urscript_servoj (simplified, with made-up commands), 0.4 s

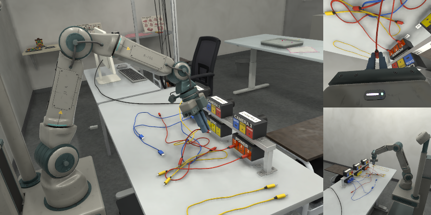R joints -25 18 -32 105 -16 44 62, 575 -96 161, 24 -38 -90, 84 54 0, 10. Torso joints 344. Base. Camera 166 -804 609, 30 87 -40, 93 -37 -9
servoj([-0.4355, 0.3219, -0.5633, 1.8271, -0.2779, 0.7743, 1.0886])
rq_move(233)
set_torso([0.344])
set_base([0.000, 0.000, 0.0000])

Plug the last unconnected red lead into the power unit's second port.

servoj([-0.0245, 0.3553, -0.2436, 1.7972, -0.0044, 0.5469, 0.1974])
rq_move(255)
set_base([0.000, 0.000, -0.0004])
